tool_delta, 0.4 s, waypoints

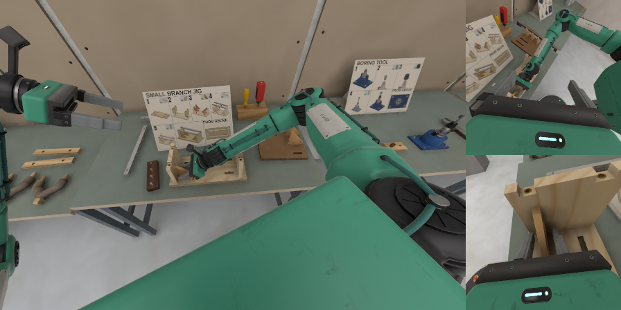R -232 630 384, -82 57 -8, -10 0 100, 38. L -269 231 301, 80 52 30, 46 -21 -87, 110. Base. Camera 679, 0 79 61, 100 0 0

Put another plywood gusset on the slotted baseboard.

R534513351500532504500 L500500501500500500500 B500500500
